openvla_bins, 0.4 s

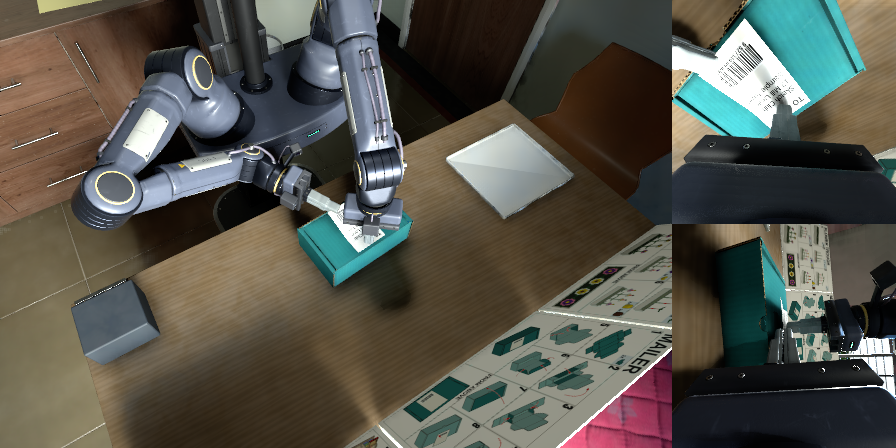R -5 -35 916, 88 46 -5, 14 -38 -91, 0. L 71 28 884, -1 55 84, 99 12 -7, 0. Base. Camera 847, 2 -53 -85

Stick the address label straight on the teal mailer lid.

117 130 117 130 125 121 56 128 128 128 128 128 128 1 128 128 128
